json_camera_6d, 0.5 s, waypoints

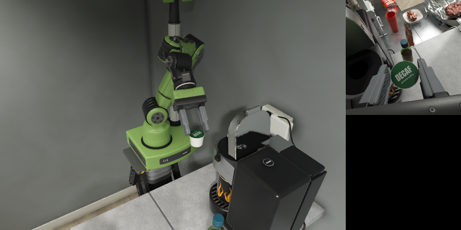R 68 41 764, 22 93 -31, -97 16 -20, 46. Camera 1897, -1 -83 -55
{"arm": {"position": [0.068, 0.041, 0.764], "rotation": [0.140, -0.343, -0.929, -0.965, 0.161, -0.205], "gripper": 0.046}}

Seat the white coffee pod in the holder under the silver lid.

{"arm": {"position": [0.152, 0.008, 0.795], "rotation": [0.266, -0.400, -0.877, -0.872, 0.287, -0.396], "gripper": 0.044}}
